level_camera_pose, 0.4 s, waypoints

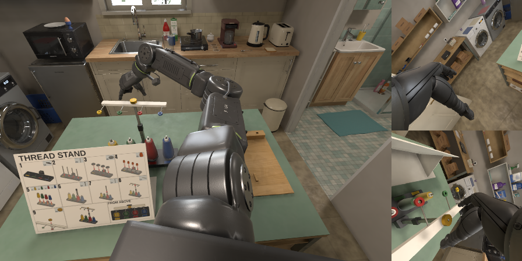R -253 394 641, -12 93 34, -94 0 -34, 58, tips 12 -8 104, 13 88 104, 5 36 63, -8 34 56, -18 32 50. L -416 144 -172, 0 100 0, 99 0 -17, 81, tips 13 10 103, 18 -89 104, 3 -90 105, -11 -90 102, -24 -88 86. Base. Head -80 42. Camera 725, 0 67 74, 100 0 0
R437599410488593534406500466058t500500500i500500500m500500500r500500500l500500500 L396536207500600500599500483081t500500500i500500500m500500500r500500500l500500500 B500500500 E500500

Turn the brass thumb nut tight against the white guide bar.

R437599410467563571409498459027t500523501i499479501m500499500
